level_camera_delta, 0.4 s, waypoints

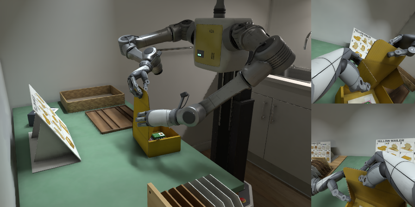R -61 327 1083, 26 74 -62, -90 -6 -44, 0, tips 18 43 132, 24 57 135, 3 54 135, -11 53 130. L -33 419 1036, -33 42 84, 94 6 33, 59, tips 12 -12 134, 25 -87 135, 7 -87 135, -12 -87 131. Base. Camera 1396, 0 33 95, 100 0 0

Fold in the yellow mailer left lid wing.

R500509500501500500500t505536480i497478489m502488493r500496498 L510499484500505500499t500500500m500500500 B500500500
